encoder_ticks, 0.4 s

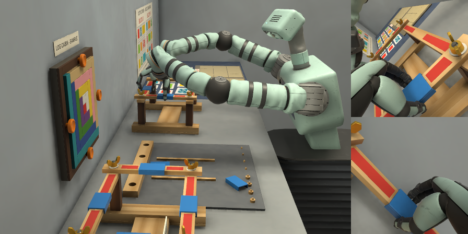R joints 123 49 -101 66 108 -67 66, 731 -152 144, 0 0 -100, 100 0 0, 33, tips 12 18 105, 18 63 105, 3 63 105. L joints 107 32 -57 51 141 -98 -18, 632 -5 157, -2 0 -100, 3 100 0, 33, tips 12 -15 105, 17 -60 105, 4 -60 106. Torso joints 132. Base. Camera 460 1570 625, 8 -94 -33, -100 -8 0
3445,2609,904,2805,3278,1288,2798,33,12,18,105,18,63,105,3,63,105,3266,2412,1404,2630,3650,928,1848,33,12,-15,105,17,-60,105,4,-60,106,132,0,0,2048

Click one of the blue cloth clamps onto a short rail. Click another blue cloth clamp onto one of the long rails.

3445,2607,904,2803,3274,1289,2799,39,12,14,105,18,66,105,3,66,105,3268,2411,1403,2625,3651,925,1848,39,13,-11,105,17,-64,105,4,-63,106,132,0,0,2048
